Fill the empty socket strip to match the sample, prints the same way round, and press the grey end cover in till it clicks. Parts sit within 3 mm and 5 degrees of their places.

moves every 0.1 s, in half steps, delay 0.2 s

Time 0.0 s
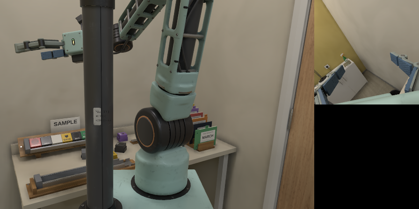C514 R410512450402519501505519598138e523462382

hold
R500494500
R500480500e500482500
R500464500e500464500
R500458500e500456500
R500464500e499458502
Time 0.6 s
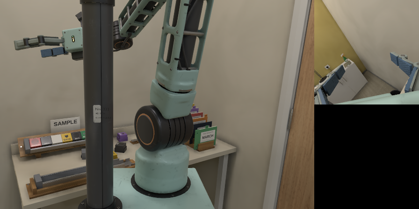C514 R410508450402519501505519598138e523458382

R500474500e499468502
hold
R500500500
hold
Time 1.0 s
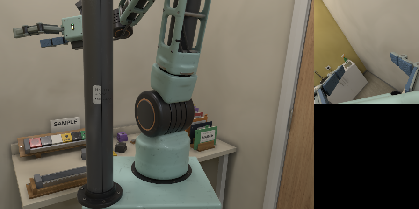C514 R411502450402519501505519598138e523452382

hold
hold
B502498500
B507493500
B513488500
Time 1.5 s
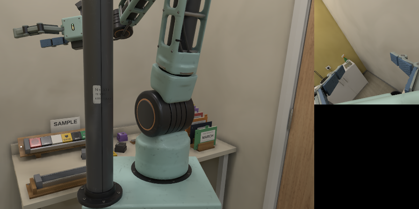C514 R411502450402519501505519598138e523452382

B518483500
B523478500
B528473500
B531469500
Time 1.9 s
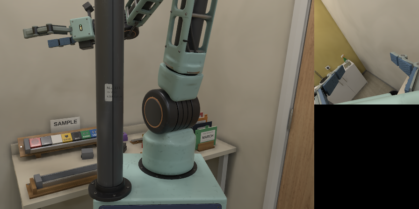C514 R417502457402519501505519598138e529452390

B534467500
B536466500
B538464500
B538463500
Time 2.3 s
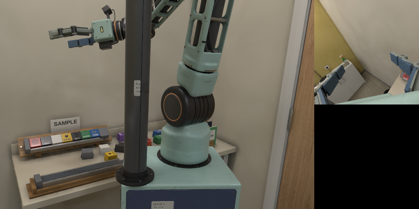C514 R430502473402519501505519598138e542452406

B536464500
B535465501
B533468501
B531471500
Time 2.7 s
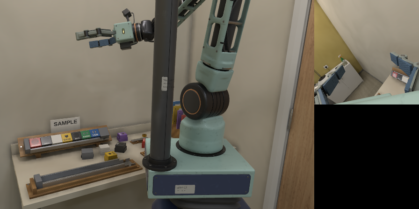C514 R444502491402519501505519598138e557452423

B526475500
B522478500
B517483500
B512489500
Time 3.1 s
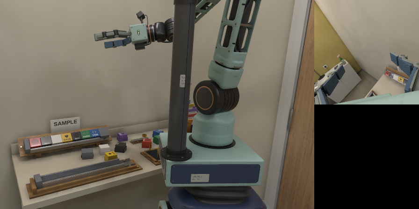C514 R454502503402519501505519598138e567452436

B506495500
hold
hold
hold
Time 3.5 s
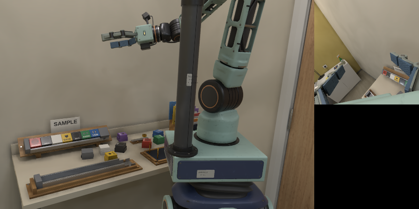C514 R457502507402519501505519598138e570452440

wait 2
R501500503
R503506516494506500500
R505514538485514499500
R511524562476524495500e497496520
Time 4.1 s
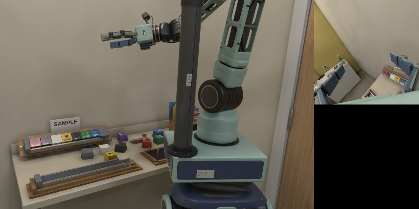C514 R457502507402519501505519598138e569452440

R519536586468532494500e498496529
R529552605459542495500e492496533
R543572620451552494500e484496537
R561592629445562492500e481496540
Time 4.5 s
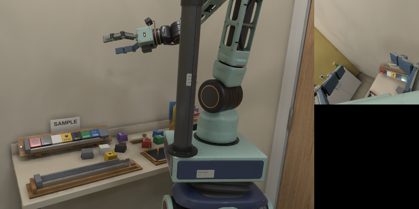C514 R461509522404523516524538589138e568451446

R582608635440570490500e478496543
R605626631437578491500e471498545
R612644612441580487500e454500549
R576646567458558480500
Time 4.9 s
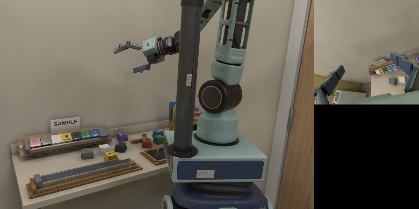C514 R476530550420541545559566545138e562450456

R527634525476530472500
R501626503487514467500e402516540
R498616493492508465500e391522528
R504608489494506464500e387530516
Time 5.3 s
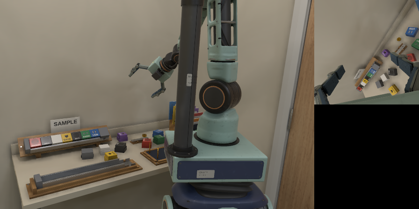C514 R489560562446565554578563502138e544452467

R514600490499506463500
R518586492501504464500
R522574493503504465500
R523558496506504468500
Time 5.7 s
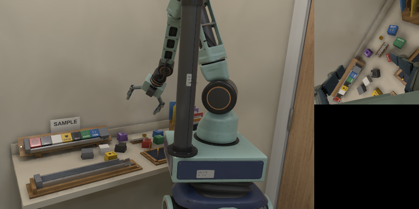C514 R491583560468578554592540497138e521459470

R523546496509502469500
R520534497510500472500
R517524500509500476500e439544464
R515516501510502480500e454538470
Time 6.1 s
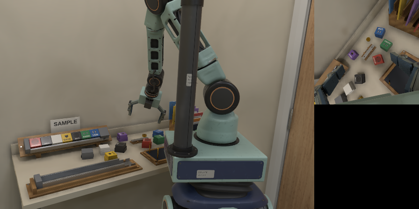C514 R496594559488581558598517496138e502470463

R512512502508500484500e462534471
R508506501507500488500e469530474
R506504500505500491500
R504502500505500493500
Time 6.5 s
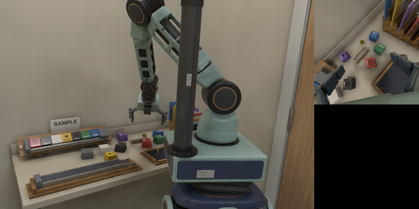C514 R498598559499578563600503497138e493477457

R502500501501500496500
hold
hold
hold
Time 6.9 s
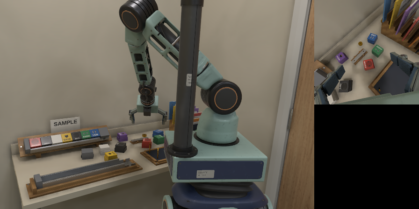C514 R499598559502577564600500497138e491479455

hold
hold
R499536504500500500460
R495568507502500501460e435582502
R495576509502498501460e428602492
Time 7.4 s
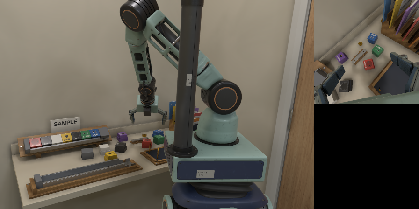C514 R499598559502577564600500497138e489482456

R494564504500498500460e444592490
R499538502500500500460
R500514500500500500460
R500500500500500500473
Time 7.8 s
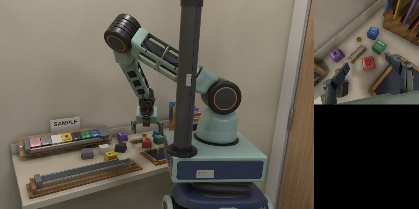C514 R498613561502576565600500498099e477500455

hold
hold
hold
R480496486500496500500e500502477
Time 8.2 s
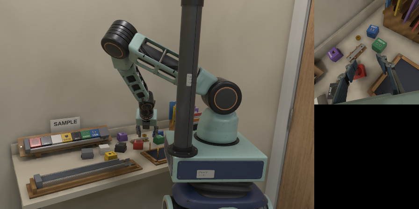C514 R498614561502576565600500497065e477500455

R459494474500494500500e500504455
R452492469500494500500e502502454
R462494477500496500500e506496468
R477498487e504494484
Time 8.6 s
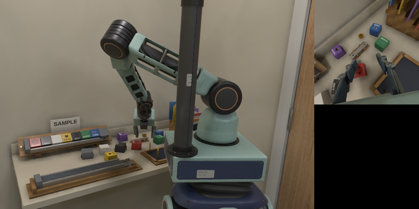C514 R492613557500576565600500500065e477500448

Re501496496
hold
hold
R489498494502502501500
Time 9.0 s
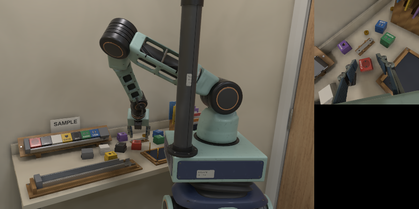C514 R488612555499576565600500502065e478500446

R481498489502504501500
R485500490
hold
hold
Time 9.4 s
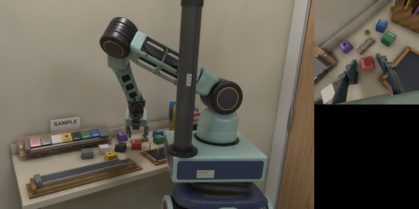C514 R485612554500576566600500500065e478499444

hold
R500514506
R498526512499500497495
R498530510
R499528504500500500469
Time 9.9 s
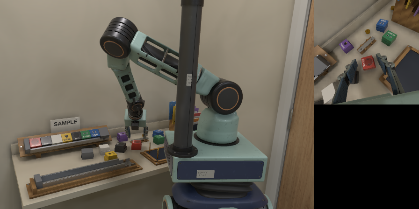C514 R485614554500576565600500500065e477502446

R500518500
hold
hold
R500498500
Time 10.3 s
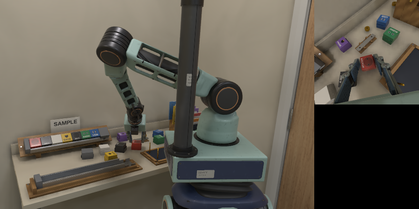C514 R485619555501576565600499500042e475506446

hold
hold
R500464500
R500428500500496500500
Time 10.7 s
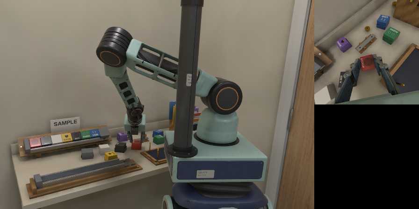C514 R485619555501576565600499500041e475506446

R504422500500474500500
R505436498499450502500
R502460494499436502500e490518492
R501482492500432500500
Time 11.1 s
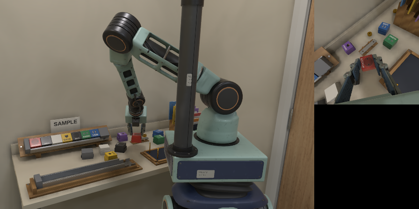C514 R485606555492576564599499513041e480495444

R503496493502430501500
R503500486502430501500
R504502478499430502500e487528593
R506502468497430501500e495524599
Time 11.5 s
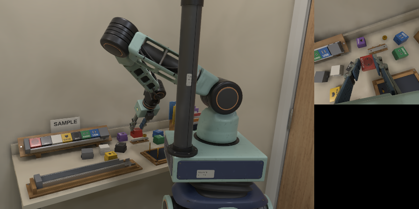C514 R486602553462576553580499560041e476501454

R509502459500428500500e502522592
R510502450500428500500e505522583
R510504438500428500500e508522571
R511504430498430499500e506520553
